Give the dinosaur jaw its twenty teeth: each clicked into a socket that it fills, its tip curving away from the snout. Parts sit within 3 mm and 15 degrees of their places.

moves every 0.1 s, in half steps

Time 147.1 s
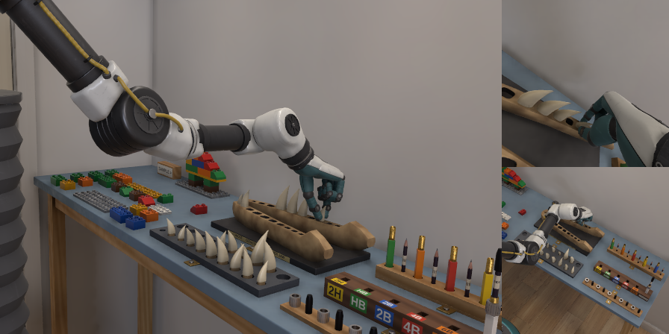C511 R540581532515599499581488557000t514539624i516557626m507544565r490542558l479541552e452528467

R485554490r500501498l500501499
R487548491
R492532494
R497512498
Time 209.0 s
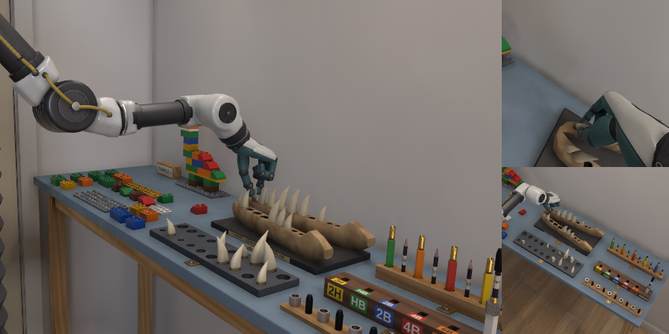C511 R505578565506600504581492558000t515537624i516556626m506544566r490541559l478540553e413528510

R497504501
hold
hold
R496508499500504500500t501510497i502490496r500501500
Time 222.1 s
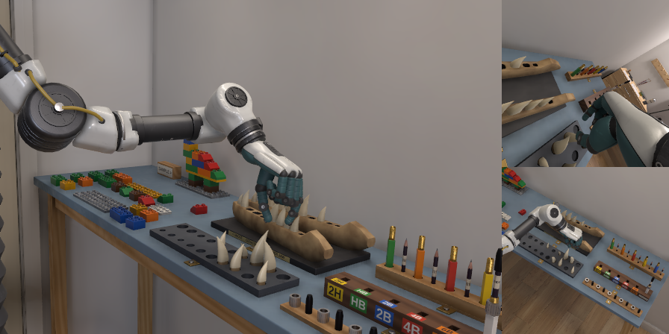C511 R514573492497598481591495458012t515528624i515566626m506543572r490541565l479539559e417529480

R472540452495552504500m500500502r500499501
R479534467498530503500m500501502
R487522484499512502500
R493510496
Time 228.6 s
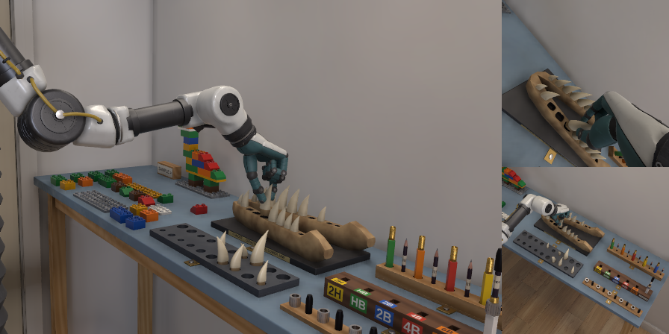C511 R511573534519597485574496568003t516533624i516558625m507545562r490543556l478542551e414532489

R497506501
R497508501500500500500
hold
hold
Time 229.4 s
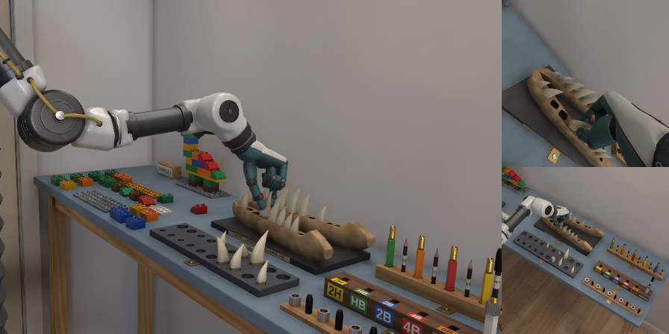C511 R511577534518597484576497565002t516535624i516558625m507545563r490542556l478542551e413533491

R491530496m499500500
R487540494i508462477m500501499
R486548493r500501499l501500499
R486548493t506536480
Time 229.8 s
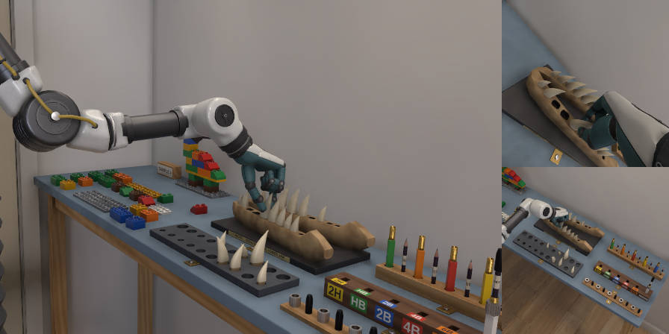C511 R510578534520597484578494563000t514538623i516560625m507545563r490543557l478542551e412533491

R487544494
R493528496
R497508501
R501494503
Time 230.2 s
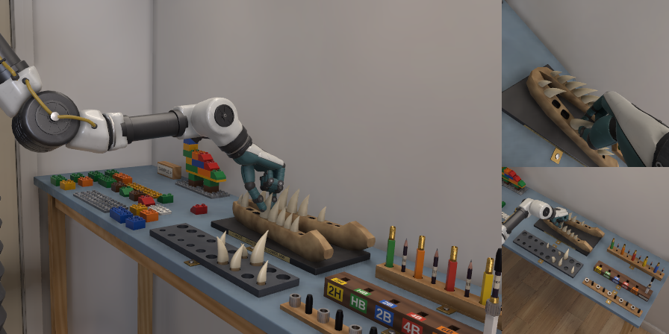C511 R510578534519597484578495563000t514538623i516560625m507545563r490543556l478542551e412533491

R502484504
R501484503
hold
hold
R498484503t503529486i506470485
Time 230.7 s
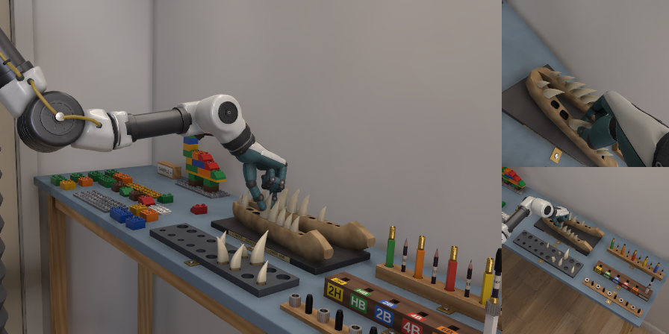C511 R511577534517597483578497563000t516537623i516559625m507545563r490543556l478542551e413533491

Rt501510497i502489497
R499482502t500499500i500501500
R497480501t500498500i500504500
R496472499500498500500t500497499i499506500
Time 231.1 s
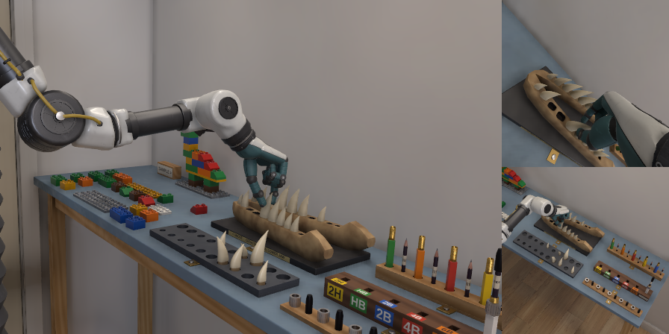C511 R511575534518597484578496563005t516534624i516561625m507545563r490543556l478542551e413533491

R493470496499496502500t500493500i499506500m500498503r500498503l500499504
R492454487500486500500t499494500m500499503l500499503
R486442474502474501500m500499507r500498507l501498505
R482442449502458501500m500500504r500500504l500500503
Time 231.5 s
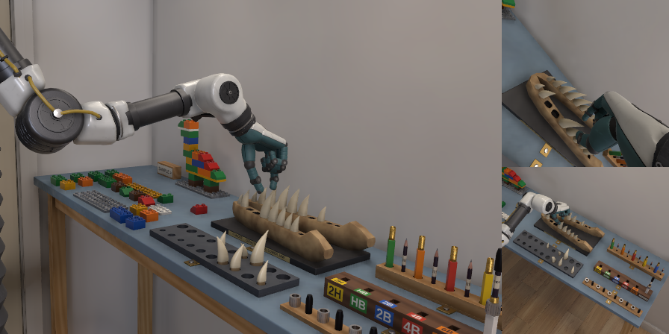C511 R510565531520597486569496572012t515528624i515566625m507544568r490541561l479540555e414532485

R479454431502444501500t500500501r500500503l500500503
R483476418502432501500m499500502r500500502l500500502
R488496417501428503500r500500502
R494516419502426504500m500500502r500500502l500500501
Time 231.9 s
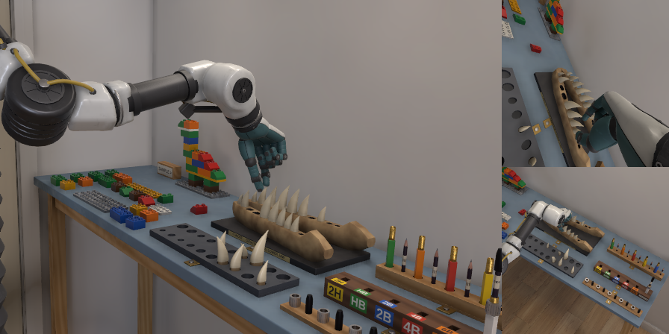C511 R507562516523597496530497595012t515528625i515566625m506543571r490541564l478540558e420522459

R498526421502428504500m500500502r500500502l500500501
R498538424503432502500m500500502
R499546427503438502500m500500502r500499501
R496550435502448501500m500500502
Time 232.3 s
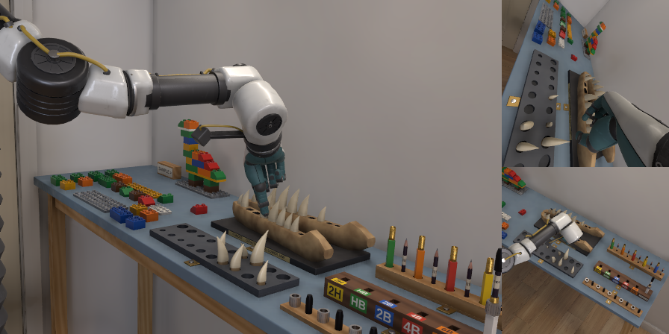C511 R508571501520598508486495599012t515528625i515566625m506543573r490540566l478540559e427513455

R493550447502464501500l501499501
R491544463500478500500
R491530482
R493514493
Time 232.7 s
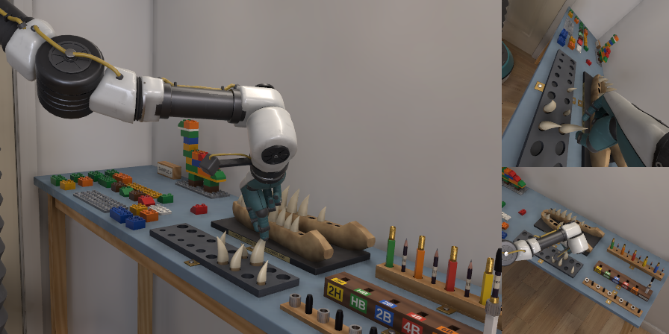C511 R507579495519598511472494596012t515528625i515566625m506543574r490540566l479539560e431511462

hold
hold
hold
R496508499500502500500
R494518498500504500500
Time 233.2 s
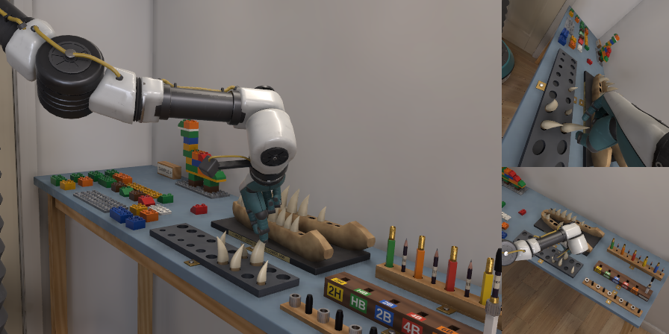C511 R507580494519598511473495596012t515528625i515566625m506543574r490540566l479539560e431511462

R493526500
R496526499t500506500i500496500
R496520499500502500500
R494510501t500506500i500495500
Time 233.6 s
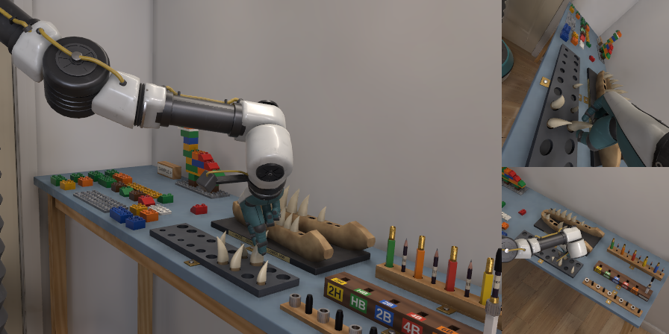C511 R506586494519598511475494597006t515532625i515563625m506543574r490540566l479539560e432512467

Rt500506500i500495500
Rt500505500i500495500
Rt500503499i500497499
Rt501507497i501493497m500500498r500501498l500500498
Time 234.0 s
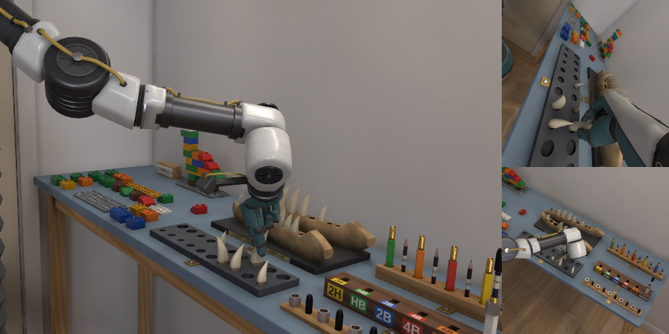C511 R506587494519598510475494597003t515534625i515561626m506543574r490540566l479539560e432512467

Rt502512496i502489496m500500497r500500497l501500497
R497486501m500500497r500500497
R497466501t501512496m500500497r500500497l501501497
R494446506498504499500m500500497r500500497
